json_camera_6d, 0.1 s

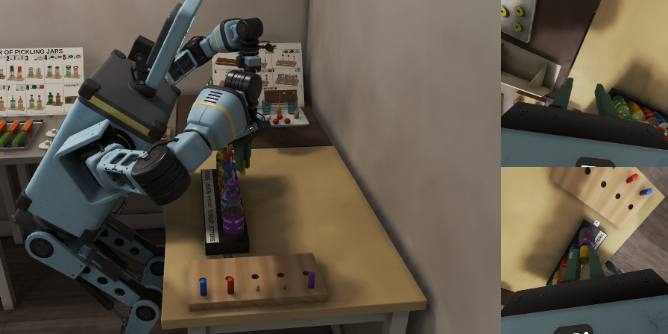R -21 -6 1322, -2 89 45, -62 35 -70, 15. L -4 -286 1865, -1 89 45, 33 43 -84, 42. Base. Camera 861, 1 -89 -46
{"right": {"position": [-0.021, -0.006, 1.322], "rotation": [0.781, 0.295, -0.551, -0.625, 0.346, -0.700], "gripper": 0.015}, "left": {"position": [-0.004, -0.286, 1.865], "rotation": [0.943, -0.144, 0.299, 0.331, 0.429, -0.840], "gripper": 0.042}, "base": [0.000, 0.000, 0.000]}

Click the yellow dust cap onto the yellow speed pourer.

{"right": {"position": [-0.030, -0.044, 1.360], "rotation": [0.781, 0.298, -0.549, -0.625, 0.349, -0.699], "gripper": 0.000}, "left": {"position": [-0.004, -0.286, 1.864], "rotation": [0.943, -0.144, 0.298, 0.331, 0.429, -0.840], "gripper": 0.042}, "base": [0.000, 0.000, 0.000]}
